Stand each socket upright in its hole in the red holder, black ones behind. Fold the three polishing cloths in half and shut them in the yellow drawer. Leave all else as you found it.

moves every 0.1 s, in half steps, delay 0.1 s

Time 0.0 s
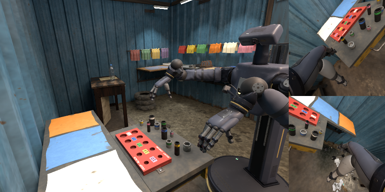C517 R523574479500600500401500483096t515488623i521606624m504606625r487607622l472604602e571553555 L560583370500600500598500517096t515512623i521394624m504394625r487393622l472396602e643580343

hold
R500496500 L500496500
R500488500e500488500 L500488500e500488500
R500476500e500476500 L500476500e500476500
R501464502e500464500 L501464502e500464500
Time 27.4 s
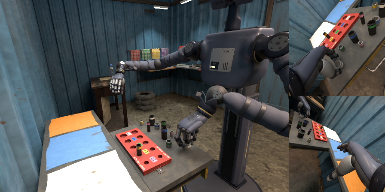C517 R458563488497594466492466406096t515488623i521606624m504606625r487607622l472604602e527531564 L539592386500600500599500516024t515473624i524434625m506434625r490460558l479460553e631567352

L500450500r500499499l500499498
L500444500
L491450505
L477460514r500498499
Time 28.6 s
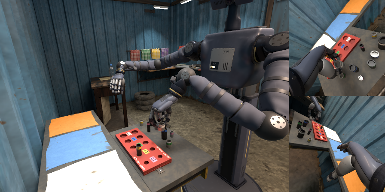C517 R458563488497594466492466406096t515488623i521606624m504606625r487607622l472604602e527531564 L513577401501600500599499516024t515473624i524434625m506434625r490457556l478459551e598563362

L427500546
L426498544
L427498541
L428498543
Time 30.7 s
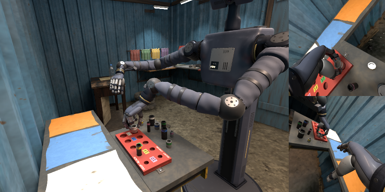C517 R458563488497594466492466406096t515488623i521606624m504606625r487607622l472604602e527531564 L483589419500600500599500517024t514473624i524435625m506434625r490457556l478459551e574553379

L500512500
L501510502
L502508499
L502506499
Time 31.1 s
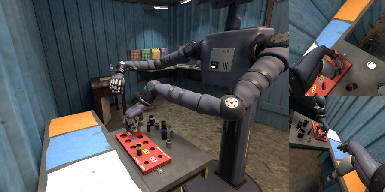C517 R458563488497594466492466406096t515488623i521606624m504606625r487607622l472604602e527531564 L483591419500600500599500517024t514473624i524435625m506434625r490457556l478459551e575554380

hold
L500502500
L500500500
Lt502483496i499510498
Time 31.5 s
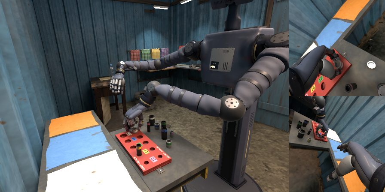C517 R458563488497594466492466406096t515488623i521606624m504606625r487607622l472604602e527531564 L483592419500600500599500517024t514473624i524435625m506434625r490457556l478459551e575554380

Lt501487497i499507498m500507498
Lt500496499i500502499m500502499
Lt500501500i500499500m500499500
Lt500502500i500497500m500498500
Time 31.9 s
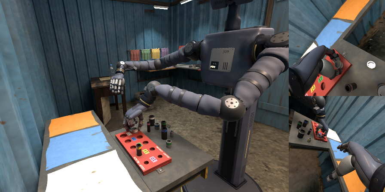C517 R458563488497594466492466406096t515488623i521606624m504606625r487607622l472604602e527531564 L483592419500600500599500517026t514474624i524434625m506433625r490457556l478459551e575555380

Lt500503500i500496500m500497500
Lt500503500i499496500m500496500
Lt501505500i500494500m500494500r500502504l500501503
Lr500501504
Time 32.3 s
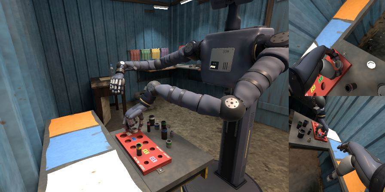C517 R458563488497594466492466406096t515488623i521606624m504606625r487607622l472604602e527531564 L483592419500600500599500517033t514478624i524430625m506429625r490457556l478459551e575554380

Lr500502507l501502506
Ll501501503
Lr499500504l500500502
Lr500500502l500500502
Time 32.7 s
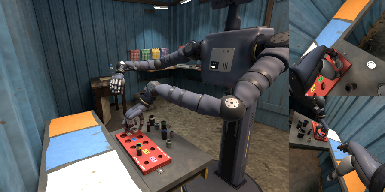C517 R458563488497594466492466406096t515488623i521606624m504606625r487607622l472604602e527531564 L483592419500600500599500517040t515481624i524426625m506426625r490460563l479461556e575554380

Lr500500502
hold
Lr500500502l500500502
hold
L500492500
L500480500l501500501
L500462500
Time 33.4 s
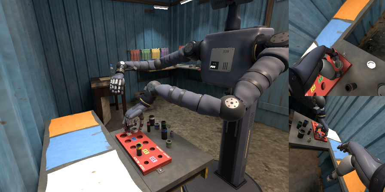C517 R458563488497594466492466406096t515488623i521606624m504606625r487607622l472604602e527531564 L483591419500600500599500517040t515481624i524426625m506426625r490459566l478461559e575554380

L505452496t500499500i500501500
L519454487t500494499i499503499m500503499r500500499l500500499
L537466473t500499500i500501500m500501500l500501500
L559482457t501494499i500503499m500503499l500500499
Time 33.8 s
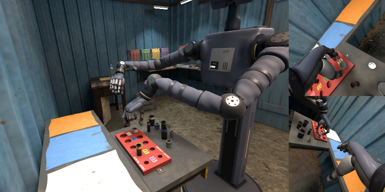C517 R458563488497594466492466406096t515488623i521606624m504606625r487607622l472604602e527531564 L485583418500600500599500517038t515480624i524427625m506426625r490459566l479461560e574552377

L576496445t500501501i500499501m500500501l500500501e557518432
L583500440e567516429
L586502442e573514435
R500498500 L584500442t500501500e576510438
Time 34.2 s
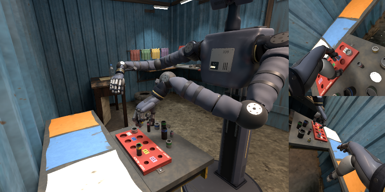C517 R458563488497594466492466406096t515488623i521606624m504606625r487607622l472604602e527531564 L499581408500600500598500517036t515478625i524427626m506427625r490459566l479461560e585555364

L582502443
L571504449
L558510459
L536524475500500500500
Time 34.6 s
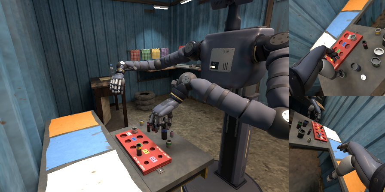C517 R458563488497594466492466406096t515488623i521606624m504606625r487607622l472604602e527531564 L516581396500600500599501517037t515479625i523427626m506427626r490459566l479461560e602557353

L517538488
L505546496
L501544497
L501536497
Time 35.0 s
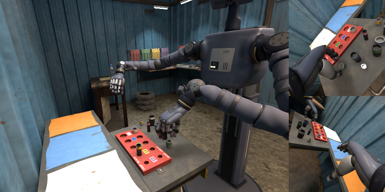C517 R458563488497594466492466406096t515488623i521606624m504606625r487607622l472604602e527531564 L521588393499600500599501517037t515479625i523427626m506427626r490459566l479461560e610560350

L502526499
hold
L500504500
hold
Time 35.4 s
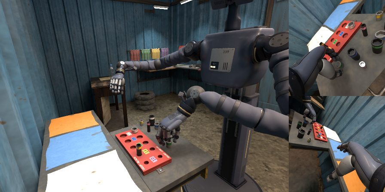C517 R458563488497594466492466406096t515488623i521606624m504606625r487607622l472604602e527531564 L522593392500600500599500517037t515479625i523427626m506427626r490459566l479461560e611561351

hold
Lt500495500i500506500m500505500
Lt500494500m500506500
Li500507500m500506500
Lt500495500i500507500m500506500
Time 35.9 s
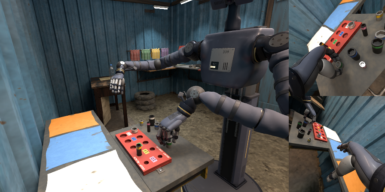C517 R458563488497594466492466406096t515488623i521606624m504606625r487607622l472604602e527531564 L521593392500600500598500517027t515474625i523432626m506432626r490459566l479461560e611561351

Lt500495500i500507500m500506500
Lt500495500i500507500m500506500
Lt500500499m500506499
Lt500495498i500504498m500503498l500500499
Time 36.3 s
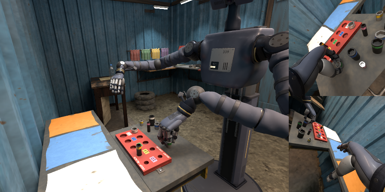C517 R458563488497594466492466406096t515488623i521606624m504606625r487607622l472604602e527531564 L521593392499600500598501517019t515472625i524438627m506438626r490459566l479461560e611561351

Lt501488496i499506497m500505497r500500498l500500498
Lt502480495i499507497m500506497r500500497l501500497
Lt502480494i498508497
Lt502482495m499507497r500500497l501499497
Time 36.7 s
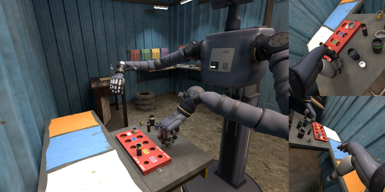C517 R458563488497594466492466406096t515488623i521606624m504606625r487607622l472604602e527531564 L521593392500600500599500517016t515470624i524439625m507439625r490459563l479461558e611561351

Li498509497r500500497
Ll500500498
Lr500500497l500500498
L500498500
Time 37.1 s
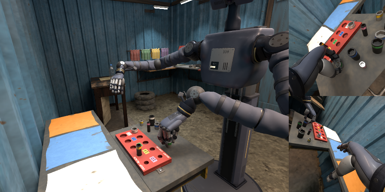C517 R458563488497594466492466406096t515488623i521606624m504606625r487607622l472604602e527531564 L521593392500600500599500517016t515470624i524439625m506439625r490460560l479460555e611561351

L500492500r500499497l500499498
L500484500
L500470500l500499498
L494460502r499499498
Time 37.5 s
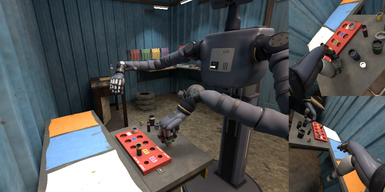C517 R458563488497594466492466406096t515488623i521606624m504606625r487607622l472604602e527531564 L522591392500600500598500517016t515470624i524439625m506439625r491459558l479459553e611561351

L478460503
L458472506
L439486508e444484517
L428496512
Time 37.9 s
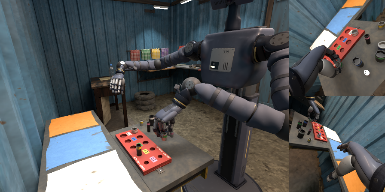C517 R458563488497594466492466406096t515488623i521606624m504606625r487607622l472604602e527531564 L515584393500600500598500517016t515470624i524439625m506439625r490458556l478459552e605559352

L425498510500500500500
L432500510
L446506508500500500500
L463516504
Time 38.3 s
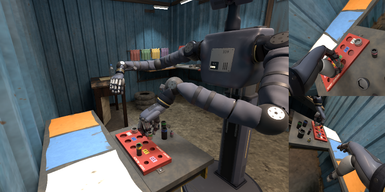C517 R458563488497594466492466406096t515488623i521606624m504606625r487607622l472604602e527531564 L500584395500600500599500517016t515470624i524439625m506439625r490458556l478459552e593556358

L482518502
L494516500
L500510500
hold
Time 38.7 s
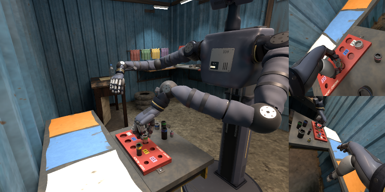C517 R458563488497594466492466406096t515488623i521606624m504606625r487607622l472604602e527531564 L496588396501600500599499517016t515470624i524439625m506439625r490458556l478459552e589556361

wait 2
L502500499
L502502499
L502506499
L502510499
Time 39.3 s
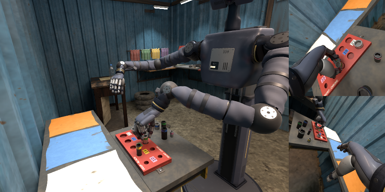C517 R458563488497594466492466406096t515488623i521606624m504606625r487607622l472604602e527531564 L497588396500600500599500517016t515470624i524439625m506439625r490458556l478459552e590556361

L500510500
L500510500
L501508502
L500508500
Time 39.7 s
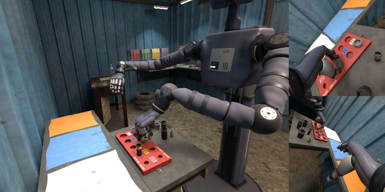C517 R458563488497594466492466406096t515488623i521606624m504606625r487607622l472604602e527531564 L497591396500600500599500517016t515470624i524439625m506439625r490458556l478459552e590557361

hold
hold
hold
Lt500491498i499505499m500504499
Lt501500500i500501500m500501500
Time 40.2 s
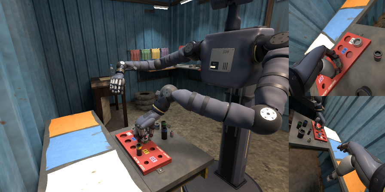C517 R458563488497594466492466406096t515488623i521606624m504606625r487607622l472604602e527531564 L497592396500600500599500517016t515470624i524439625m506439625r490458556l478459552e591557361

Lt500502500i500499500m500498500
Lt500503500i500497500m500497500
Lt500503500i500496500m500496500
Lt500506500i500492500m500493500r500501502l500500502
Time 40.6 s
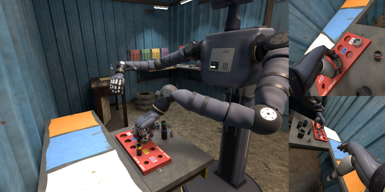C517 R458563488497594466492466406096t515488623i521606624m504606625r487607622l472604602e527531564 L497592396500600500599500517021t515473624i524437626m506437625r490458556l478459552e591557361

Lt500504500r500503503l500501504
Lt500502500r500501506l500501503
Lm501498500l501502503
Lr500501503l501501503
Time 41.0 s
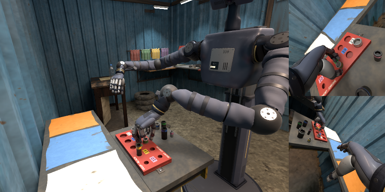C517 R458563488497594466492466406096t515488623i521606624m504606625r487607622l472604602e527531564 L497592396500600500599500517032t515477624i524430626m506430625r490460560l478460555e591557361

Lr500500502l501501503
Lr500500502
Lr500500502l500500502
Lr500500502
hold
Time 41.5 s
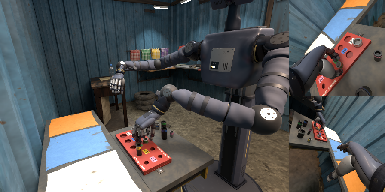C517 R458563488497594466492466406096t515488623i521606624m504606625r487607622l472604602e527531564 L497592396500600500599500517033t515477624i524429626m507429625r490460565l478461559e591557361

L502496499r500499501
L502488499
L500474500
L500460500
L501452510t500506500i500494500m500494500
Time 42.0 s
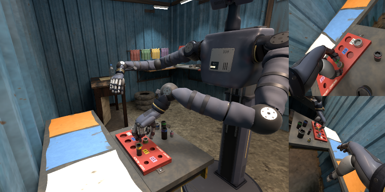C517 R458563488497594466492466406096t515488623i521606624m504606625r487607622l472604602e527531564 L497589395500600500598500517033t515477624i524429626m507429625r490460566l478461559e590557361

L504454524
L509466546
L512484568e479500524
L517496587e475506534
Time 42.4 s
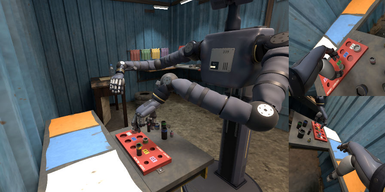C517 R458563488497594466492466406096t515488623i521606624m504606625r487607622l472604602e527531564 L498580400500600500598500517044t515482624i524424626m507424626r490460566l478461559e587555362

L517500594
L518500597
L517500595
L519500593
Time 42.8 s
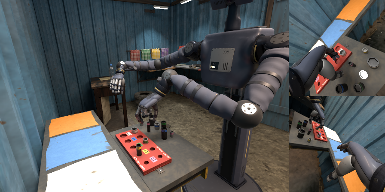C517 R458563488497594466492466406096t515488623i521606624m504606625r487607622l472604602e527531564 L501580420500600500599500517044t515483624i524424626m507423626r490460566l478461559e581556371

L518500591
L515504577e479498543
L512514559e482490523
L508526535e487486504
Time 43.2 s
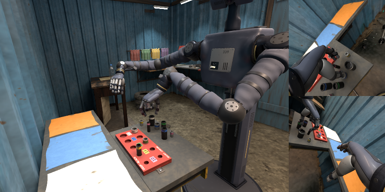C517 R458563488497594466492466406096t515488623i521606624m504606625r487607622l472604602e527531564 L505580439500600500599500517044t515483624i524424626m507423626r490460566l478461559e576558382

L503536516e492486490
L501536502e497490486
L500528500
L500516500
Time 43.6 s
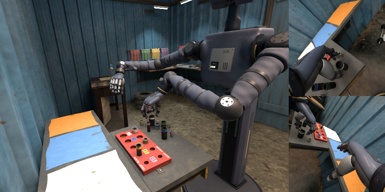C517 R458563488497594466492466406096t515488623i521606624m504606625r487607622l472604602e527531564 L506587443500600500598500517044t515483624i524424626m507423626r490460566l478461559e574555382

hold
L502502499
hold
hold
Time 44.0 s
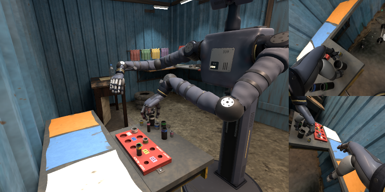C517 R458563488497594466492466406096t515488623i521606624m504606625r487607622l472604602e527531564 L506589443500600500599500517044t515483624i524424626m507423626r490460566l478461559e575556381

Lt500493500i500506500m500505500
hold
Li500507500m500505500
Lt500495500i500507500m500506500
